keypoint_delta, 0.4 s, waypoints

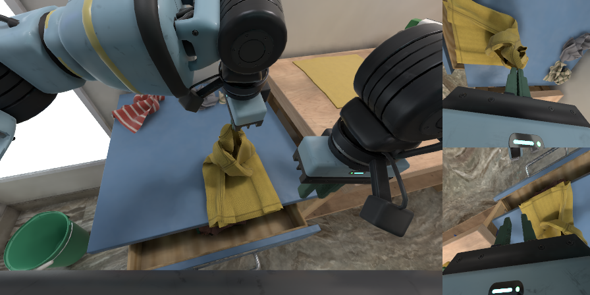R 163 287 128, 0 100 0, -100 0 1, 22. L 33 263 276, 2 95 30, -24 -28 93, 2. Base. Head 0 52. Camera 569, 0 79 62, 100 0 0

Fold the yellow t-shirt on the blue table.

R500500500 L485505545508504493511503484 B500500500
